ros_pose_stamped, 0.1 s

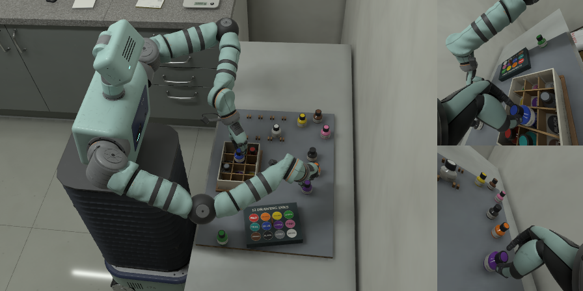R 658 -59 73, 0 0 -100, 71 71 0, 19, tips 13 17 105, 13 61 106, 6 37 62. L 421 25 108, 0 0 -100, -71 71 0, 9, tips 13 -24 104, 13 -53 106, 6 -38 52. Base. Camera 623 -1014 1482, -16 60 -78, 99 15 -9
right_pose: {position: {x: 0.6583, y: -0.0588, z: 0.0725}, orientation: {x: -0.382, y: -0.924, z: -0.002, w: 0.000}}
right_gripper: {position: 0.0189}
right_thumb: {thumb_x: 0.0127, thumb_y: 0.0175, thumb_z: 0.1047}
right_index: {index_x: 0.0129, index_y: 0.0611, index_z: 0.1056}
right_middle: {middle_x: 0.0056, middle_y: 0.0369, middle_z: 0.0618}
left_pose: {position: {x: 0.4208, y: 0.0246, z: 0.1084}, orientation: {x: -0.383, y: 0.924, z: 0.000, w: 0.001}}
left_gripper: {position: 0.0092}
left_thumb: {thumb_x: 0.0128, thumb_y: -0.0237, thumb_z: 0.1039}
left_index: {index_x: 0.0127, index_y: -0.0531, index_z: 0.1056}
left_middle: {middle_x: 0.0055, middle_y: -0.0377, middle_z: 0.0524}
base: {forward: 0.0000, left: 0.0000, turn_left: 0.000}

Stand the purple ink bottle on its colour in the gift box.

right_pose: {position: {x: 0.6584, y: -0.0593, z: 0.0655}, orientation: {x: -0.382, y: -0.924, z: -0.002, w: 0.000}}
right_gripper: {position: 0.0188}
right_thumb: {thumb_x: 0.0128, thumb_y: 0.0173, thumb_z: 0.1046}
right_index: {index_x: 0.0128, index_y: 0.0612, index_z: 0.1056}
right_middle: {middle_x: 0.0056, middle_y: 0.0372, middle_z: 0.0613}
left_pose: {position: {x: 0.4199, y: 0.0254, z: 0.0880}, orientation: {x: -0.383, y: 0.924, z: 0.000, w: 0.002}}
left_gripper: {position: 0.0000}
left_thumb: {thumb_x: 0.0147, thumb_y: -0.0418, thumb_z: 0.0977}
left_index: {index_x: 0.0159, index_y: -0.0347, index_z: 0.0991}
left_middle: {middle_x: 0.0055, middle_y: -0.0378, middle_z: 0.0523}
base: {forward: 0.0001, left: 0.0001, turn_left: 0.000}
